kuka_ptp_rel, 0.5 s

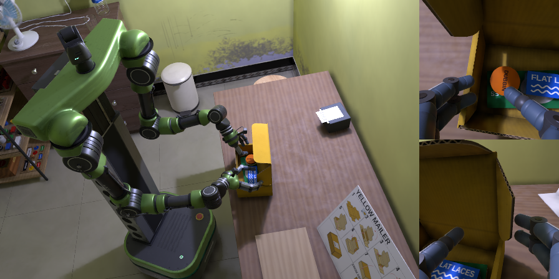R joints -22 1 95 71 -61 27, 564 110 916, 74 59 -31, 62 -78 0, 64, tips 0 -41 145, 12 41 147, -12 40 147. L joints 17 -17 125 33 -80 88, 448 288 857, 39 26 -88, 40 -91 -9, 36, tips 0 28 145, 12 -27 147, -12 -23 145. Torso joints 618. Base. Camera 947 -743 2339, -36 53 -77, 91 38 -16

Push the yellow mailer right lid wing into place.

R: PTP_REL {A1 -13.62, A2 3.54, A3 -3.48, A4 -10.94, A5 19.54, A6 12.65}
R: GRIP(64.8)
R: SET_index({index_x 0.0, index_y -1.0, index_z 0.0})
L: PTP_REL {A1 0.01, A2 -0.03, A3 0.07, A4 -0.01, A5 -0.04, A6 0.01}
L: GRIP(40.9)
L: SET_middle({middle_x 0.0, middle_y -4.0, middle_z 1.3})
